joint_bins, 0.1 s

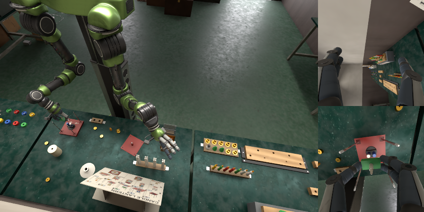R joints -1 -18 121 41 -107 90, 332 -148 165, 1 0 -100, 21 -98 0, 40, tips 0 -29 145, 12 28 147, -12 28 147. L joints 59 -5 132 -1 -85 0, 339 664 411, 49 86 -14, -7 -12 -99, 126, tips 0 75 145, 12 -74 147, -12 -74 147. Torso joints 732. Base. Camera 618 694 1176, -54 -21 -81, -40 92 3

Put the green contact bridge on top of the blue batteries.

128 128 121 127 133 123 51 128 128 128 128 128 128 128 128 128 128 128 128 128 128 128 255 128 128 128 128 128 128 128 128 128 128 128 128 128
